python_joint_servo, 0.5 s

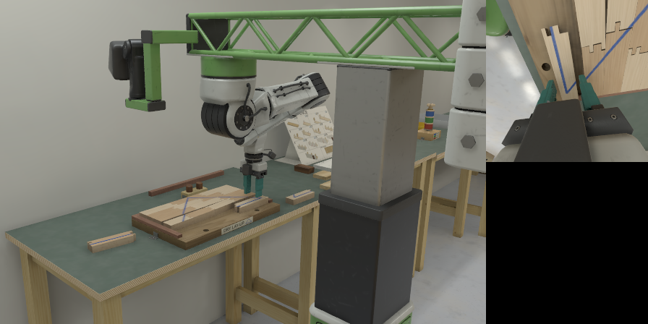R joints 92 98 -124 105 89 -55 -81, 633 -421 83, 1 0 -100, 100 2 1, 47. Torso joints 505. Base. Camera -564 865 677, 67 -69 -26, -72 -70 1
arm.servo_j([1.609, 1.707, -2.161, 1.831, 1.562, -0.959, -1.412])
arm.gripper.move(0.047)
torso.move(0.505)
base.move(0.000, 0.000, 0.000)

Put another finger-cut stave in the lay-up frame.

arm.servo_j([1.518, 1.753, -2.154, 2.123, 1.417, -0.975, -0.971])
arm.gripper.move(0.058)
